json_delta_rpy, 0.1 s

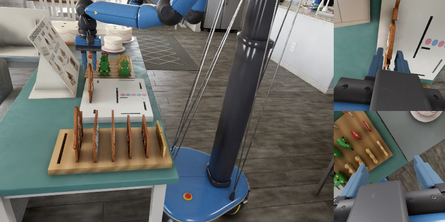R 414 -449 253, 28 -20 -94, -32 -94 10, 94. L 564 25 158, 0 0 -100, -100 -9 0, 26. Base. Camera 378 1033 549, -13 -86 -50, -99 10 9

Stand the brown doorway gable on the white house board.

{"left": {"position": {"x": -1.0, "y": 13.6, "z": 5.3}}}
